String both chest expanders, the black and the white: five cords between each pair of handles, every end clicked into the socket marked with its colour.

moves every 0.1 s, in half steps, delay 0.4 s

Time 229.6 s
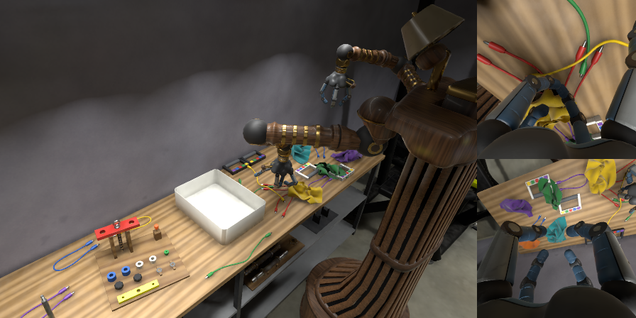C532 R642665679501600507404499528060t500460679i540500679m500539679r461500679e737616707 L571770619501600500409500541162t500648655i504502673m500466632r487500677e526646541

L483496551500428502500
L483498551500428502500
L486498553502428500500e511526533
L486498553502426500500e511520533
L483496551502426502500
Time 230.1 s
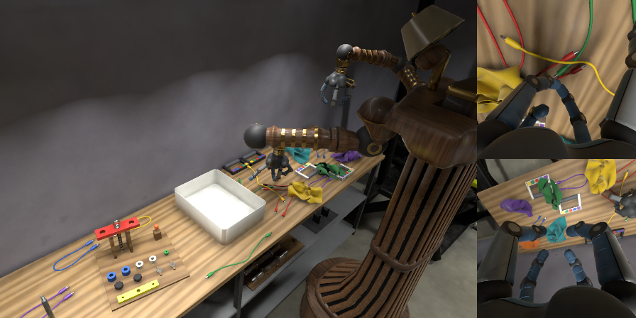C532 R642665679501600507404499528060t500460679i540500679m500539679r461500679e737616707 L566769633500600500405501470162t500648655i504502673m500466632r487500677e527654547

L485496551502428502500
L485496551500428500500e516524540
L485496551500426500500e516518540
L486498553502426502500e518520542
L485496551502428502500e518518540
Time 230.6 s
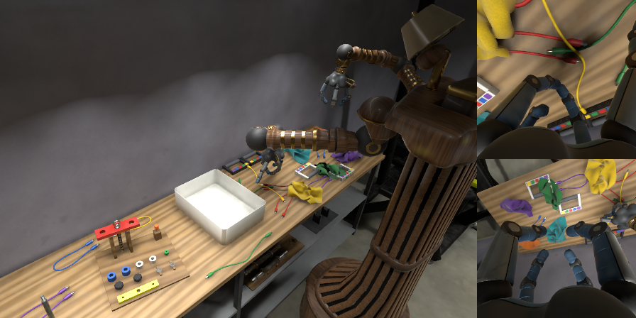C532 R642665679502600507404499528060t500460679i540500679m500539679r461500679e737616707 L561769648500600500448500415162t500648655i504502673m500466632r487500677e530661555

L483496551502428500500e520518541
L483498551502428500500e523520545
L485498551502430502500e523514543
L486502542502442502500
L483506535502458502500
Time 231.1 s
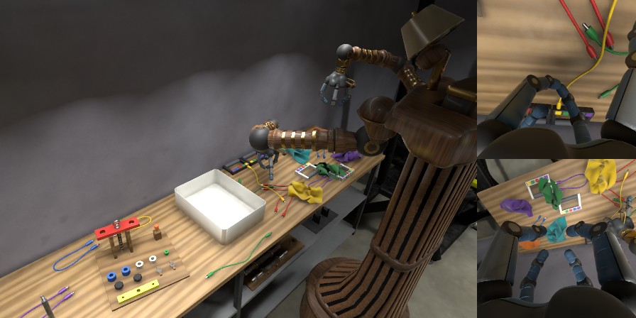C532 R642665679501600507404499528060t500460679i540500679m500539679r461500679e737616707 L556768663500600500517500401162t500648655i504502673m500466632r487500677e534666566

L480518529500478502500
L477528524
L481528519
L486520514
L493508505
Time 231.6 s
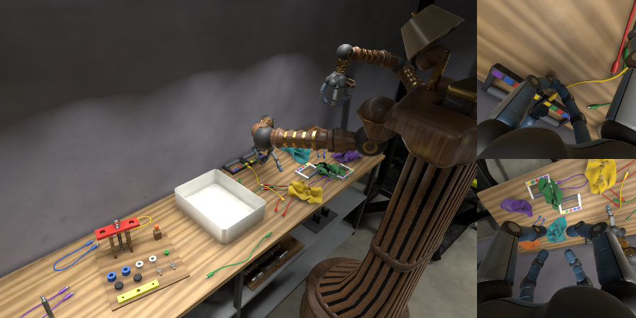C532 R642665680501600507404499528060t500460679i540500679m500539679r461500679e737616707 L551769676500600500569500428162t500648655i504502673m500466632r487500677e540670576

hold
L502498498502500500500
hold
hold
hold
